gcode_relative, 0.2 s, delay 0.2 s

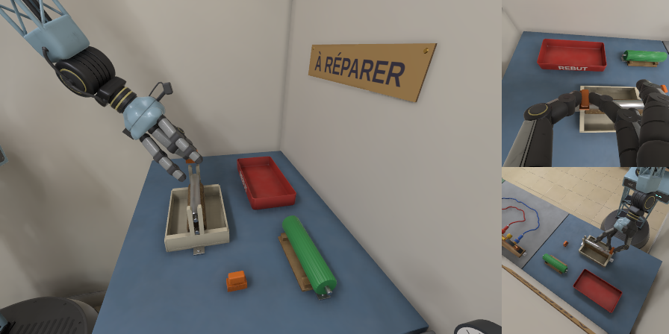R 691 94 155, 71 -4 -70, -2 -100 4, 7, tips 0 -17 175, 30 97 175, 0 13 177, -30 95 176. Camera 736 -490 405, 18 87 -46, 98 -20 2

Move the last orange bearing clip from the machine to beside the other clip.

G91 G1 X2.0 Y-38.0 Z0.9 A0.0 B0.0 C0.0 S0.0
